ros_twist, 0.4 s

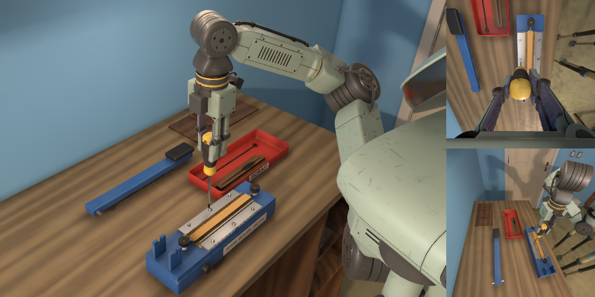R 576 144 250, 0 0 -100, -96 -27 0, 31. Base. Camera -89 557 793, 68 -46 -57, -53 -84 4

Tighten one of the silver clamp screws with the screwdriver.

twist: {linear: {x: 0.008, y: -0.015, z: -0.006}, angular: {x: 0.00, y: 0.00, z: 0.00}}
gripper: {position: 0.022}
cmd_vel: {linear: {x: 0.000, y: 0.000}, angular: {z: 0.000}}
